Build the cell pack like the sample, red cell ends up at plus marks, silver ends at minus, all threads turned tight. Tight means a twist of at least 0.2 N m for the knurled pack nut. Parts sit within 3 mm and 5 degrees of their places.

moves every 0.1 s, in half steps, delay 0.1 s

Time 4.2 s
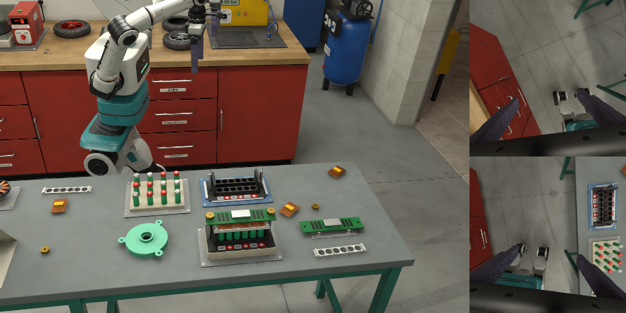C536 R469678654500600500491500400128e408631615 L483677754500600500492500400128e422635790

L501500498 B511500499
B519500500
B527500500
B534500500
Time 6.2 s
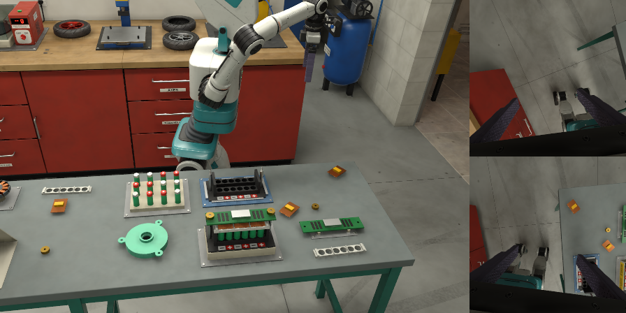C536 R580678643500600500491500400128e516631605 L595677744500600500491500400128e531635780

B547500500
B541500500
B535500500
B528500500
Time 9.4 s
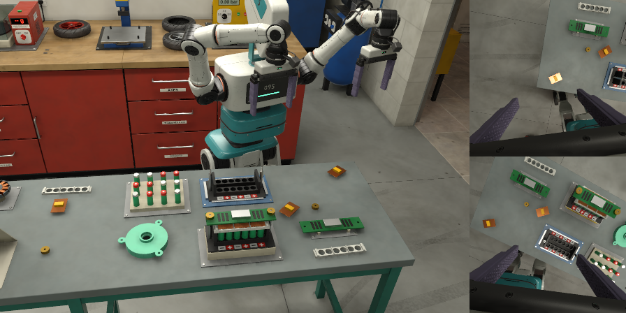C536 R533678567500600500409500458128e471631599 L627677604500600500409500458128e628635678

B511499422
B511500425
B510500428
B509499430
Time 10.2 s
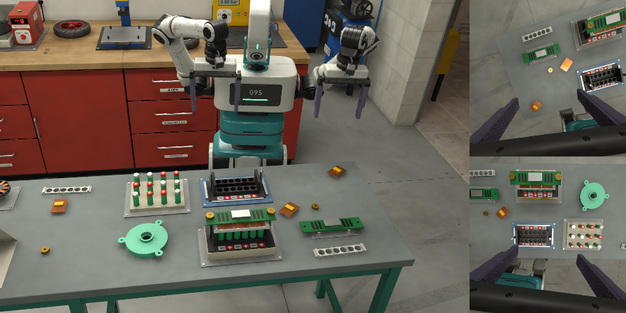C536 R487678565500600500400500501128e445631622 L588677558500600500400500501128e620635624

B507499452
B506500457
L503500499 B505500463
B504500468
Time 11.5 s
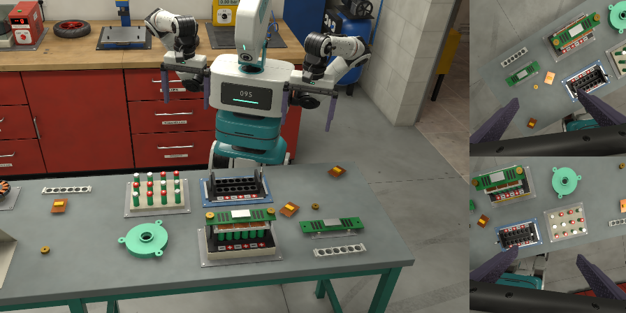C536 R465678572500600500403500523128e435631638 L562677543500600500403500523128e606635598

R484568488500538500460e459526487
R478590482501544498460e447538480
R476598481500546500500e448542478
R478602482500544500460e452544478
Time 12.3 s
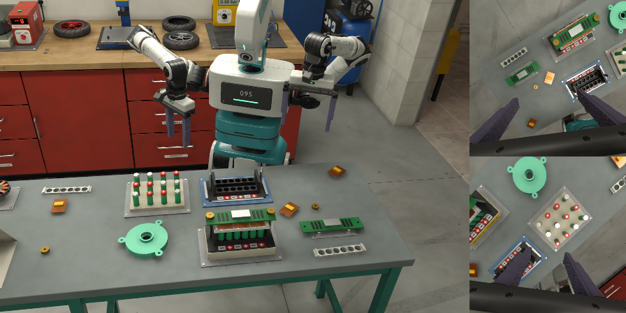C536 R457713566500600501432499573060e419645630 L562677543500600500403500523128e606635598

R489604491500544500500e475544476
R492604493500544500500e478548475
R493604496500544500500e479548476
R495596497500542500500e481550477
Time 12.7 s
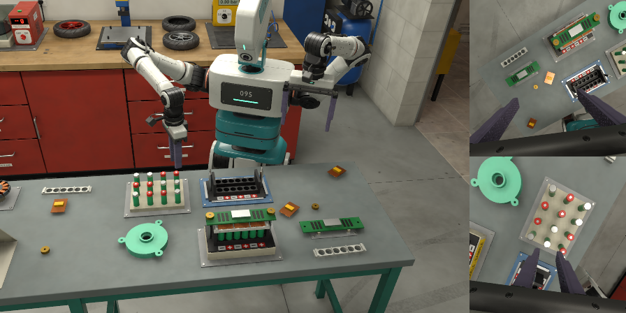C536 R455737564500600501460499592036e413656625 L562677543500600500403500523128e606635598

R499584497498536499500e486542480
R501564498498522499500e493530484
R500544500e495524490
R499522502e496518495
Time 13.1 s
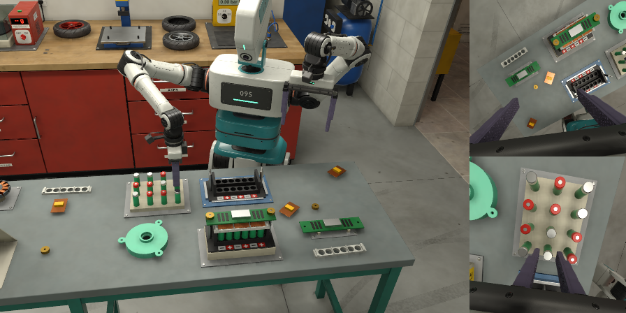C536 R454756564500600500485500599036e411665620 L561677543500600500403500523128e606635598

R500506500
R500500500
hold
R500500500500500500476
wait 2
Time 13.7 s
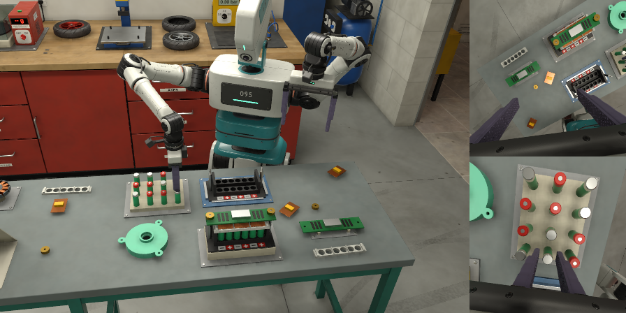C536 R454759564501600500486500599036e410667620 L562677543500600500403500523128e606635598

hold
hold
hold
R500494500
R500466500
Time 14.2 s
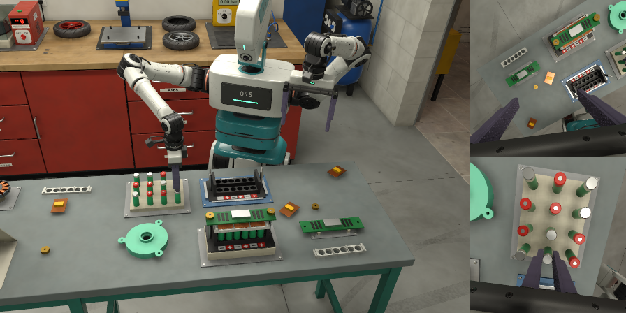C536 R454759564501600500486500599020e410667620 L562677543500600500403500523128e606635598

R504434500500500500490
R516412500
R532408501
R555418503e536456494
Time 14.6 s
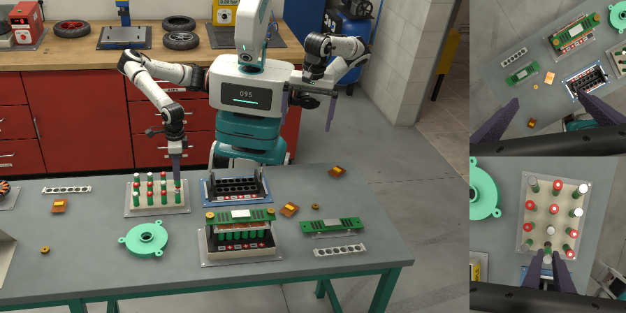C536 R456746564501600500485500599020e410663622 L561677543500600500403500523128e606635598

R574432505
R587448503
R596466504500500500500
R600480504
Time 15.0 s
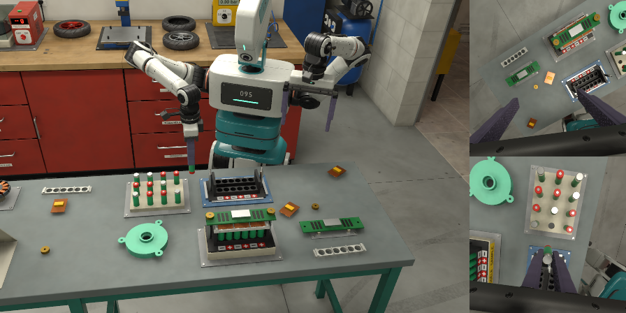C536 R471730565500600500485500599020e420654619 L562677543500600500403500523128e606635598

R598492503500500500500e565480469
R573532502e551496470
R546572502e528516470
R520588502
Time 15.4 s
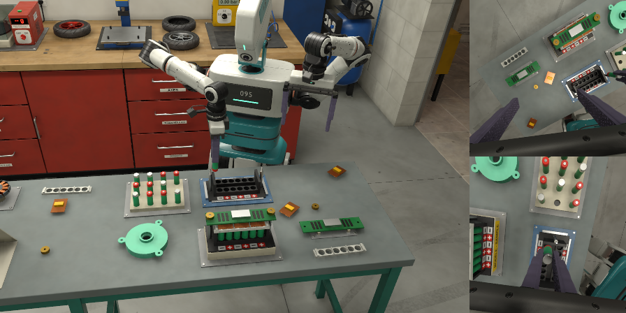C536 R491730565499600500486500599020e434651612 L562677543500600500403500523128e606635598

R504580500
R500562500
R498542499
R498522499
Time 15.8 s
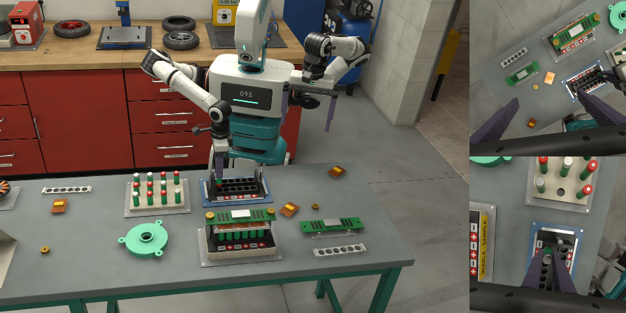C536 R494748566500600500485500599020e435657606 L561677543500600500403500523128e606635598

hold
hold
hold
R502504501
R504510500
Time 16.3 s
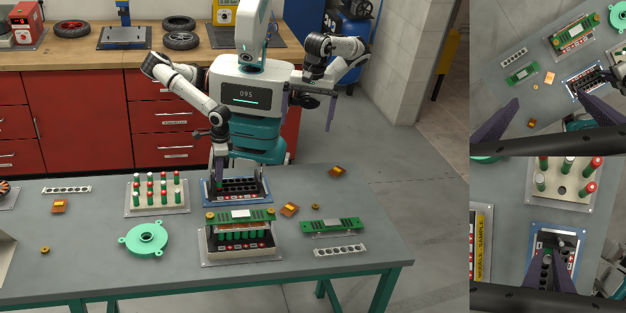C536 R494751566500600500485500599020e435658606 L562677543500600500403500523128e606635598

R504520500
R502528501
R500526500
R500518500
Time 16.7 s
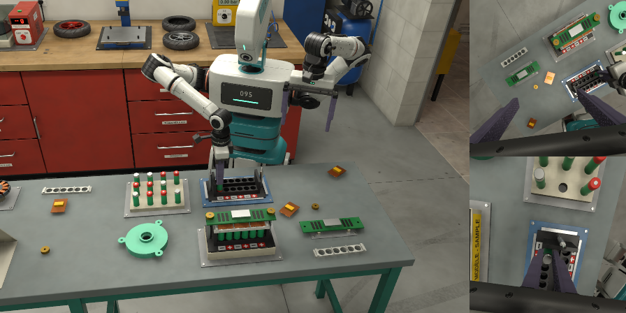C536 R494755566500600500485500599020e436660604 L562677543500600500403500523128e606635598

hold
hold
R500502500500500500516
hold
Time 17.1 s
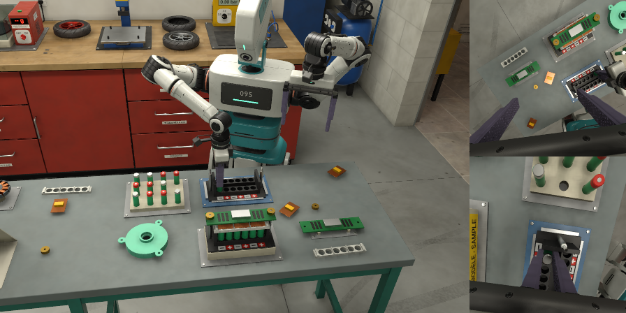C536 R494757566500600500485500599020e436661604 L562677543500600500403500523128e606635598

hold
hold
R500494500
R500466500e503480511
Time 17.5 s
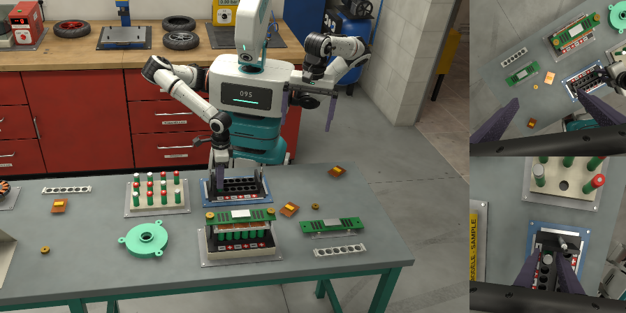C536 R494757566500600500485500599036e436661603 L562677543500600500403500523128e606635598

R498434499
R490412497
R476412490
R445450479
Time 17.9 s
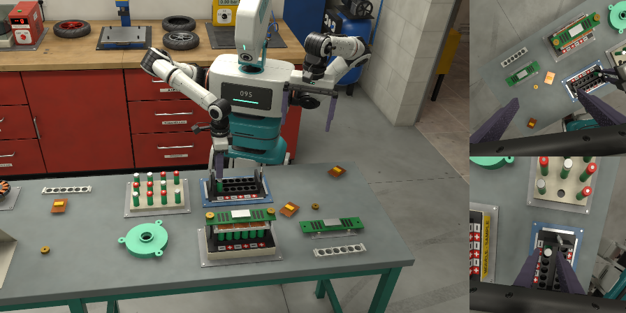C536 R493742565500600500486500599036e435656608 L562677543500600500403500523128e606635598

R417494467
R404522461e455522513
R403530460e461524511
R406532462
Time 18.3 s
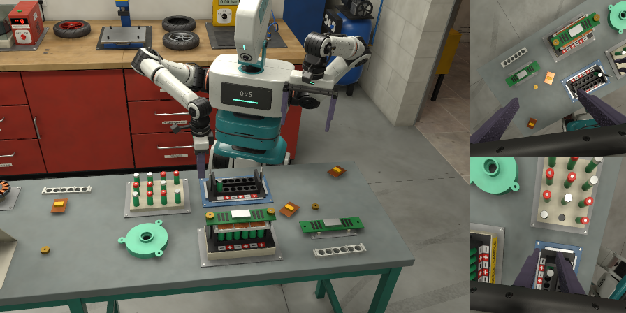C536 R475741558500600500486500599036e426657612 L561677543500600500403500523128e606635598

R411536465
R433550471
R458562481
R482556491
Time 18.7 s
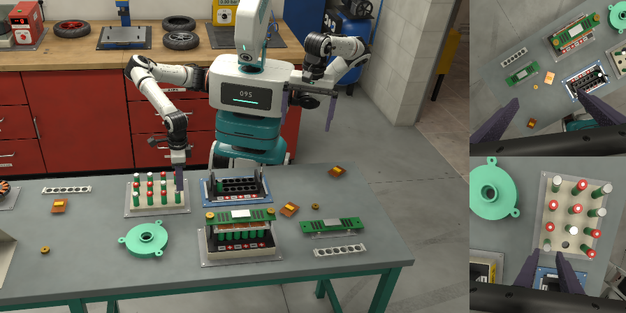C536 R458751551500600501486499599036e419665612 L561677543500600500403500523128e606635598

R495542497
R499524502
hold
hold
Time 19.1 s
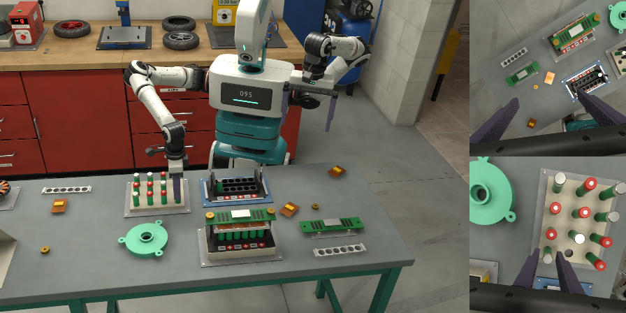C536 R456759550500600500485500599036e418669611 L562677543500600500403500523128e606635598

hold
R501500498500500500476
hold
R500500500
hold
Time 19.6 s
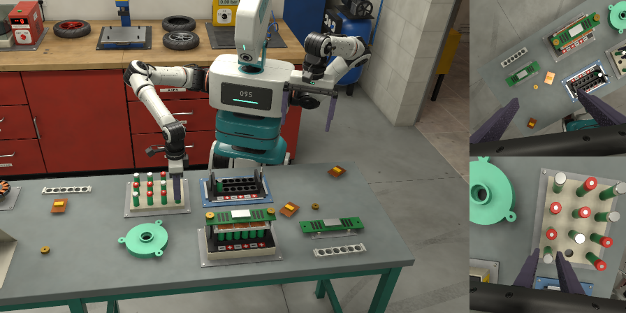C536 R456759550500600500485500599036e418669611 L562677543500600500403500523128e606635598

hold
hold
R500482500
R502454501e503474511
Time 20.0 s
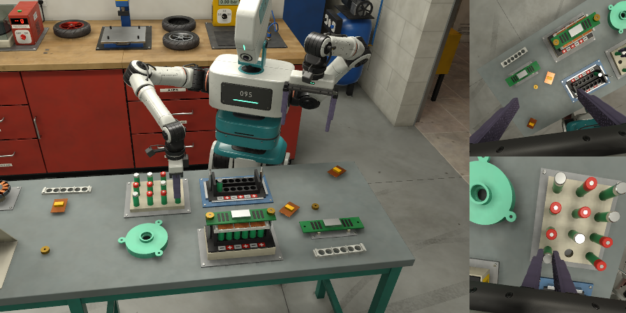C536 R456758550500600500485500599020e418670611 L562677543500600500403500523128e606635598

R507428504e506462518
R516414512
R530414523
R547424538
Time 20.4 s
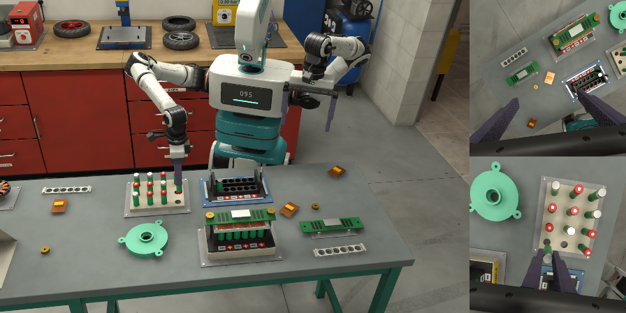C536 R459742552500600500486500599020e418663614 L562677543500600500403500523128e606635598

R560442548
R568458553
R574470556e523464512
R575476557e527464509
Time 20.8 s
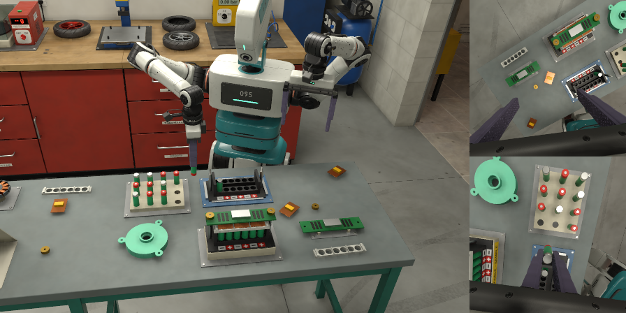C536 R472730563499600500486500599020e421655618 L562677543500600500403500523128e606635598

R575484557e527470505
R575498557
R563526547
R537564527
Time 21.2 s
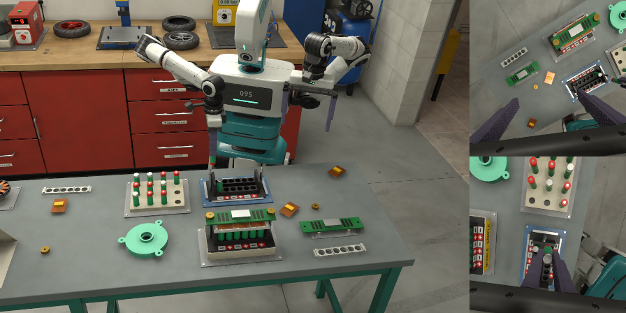C536 R489728575499600500486500599020e428648619 L562677543500600500403500523128e606635598

R516582512
R504580505e507520476
R502564501
R500546500
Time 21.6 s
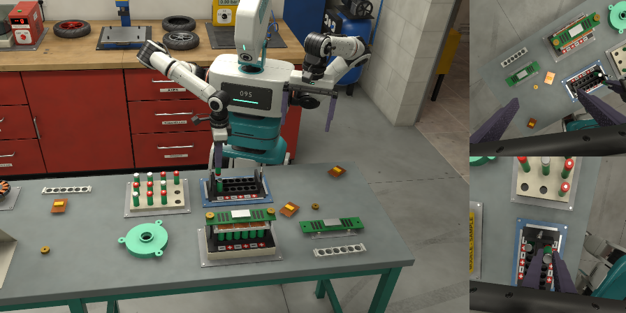C536 R492745578500600500485499599020e431651613 L561677543500600500403500523128e606635598

R500530500
hold
R500502500
hold
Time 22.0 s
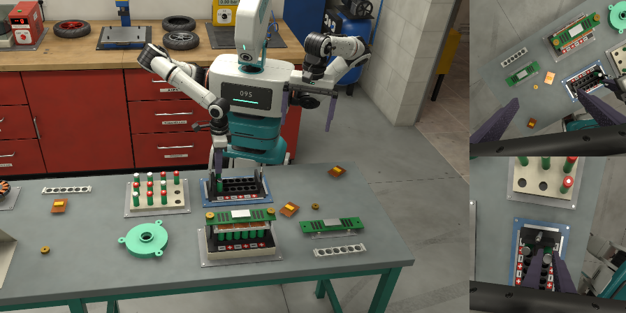C536 R493751578500600500485500599020e432653611 L562677543500600500403500523128e606635598

hold
R498504499
R498510499
R500520500
R500528500
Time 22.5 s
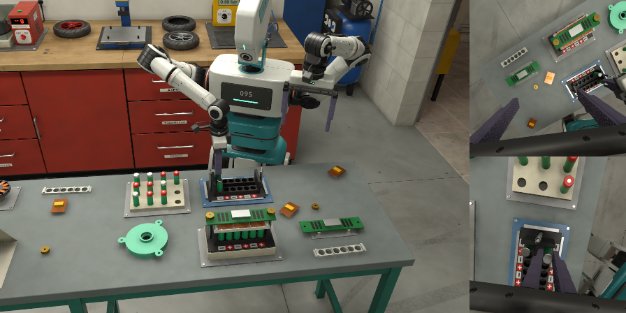C536 R492752578500600500485500599020e432654610 L562677543500600500403500523128e606635598

R500526500
R500518500
hold
R500502500
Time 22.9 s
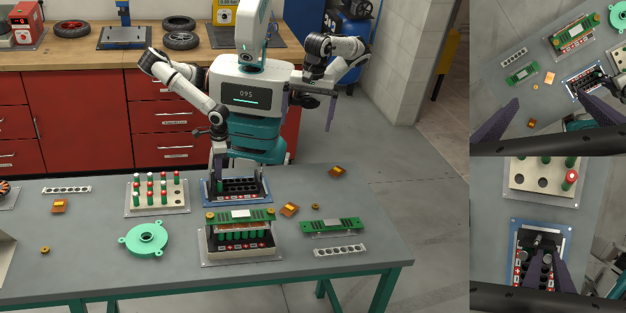C536 R492757578500600500485500599020e432656608 L562677543500600500403500523128e606635598

hold
hold
R500502500500500500516
hold
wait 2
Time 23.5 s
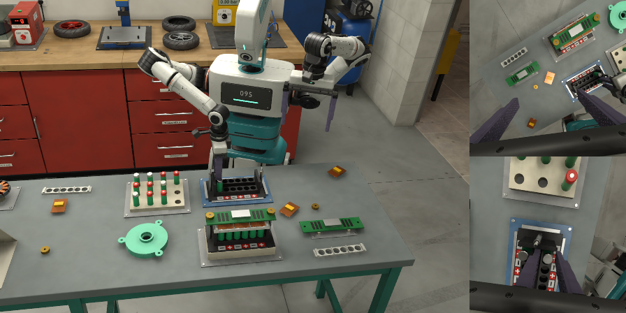C536 R492757578500600500485500599036e432656608 L562677543500600500403500523128e606635598

R500482500
R500448500
R494422499e490468532
R486410501
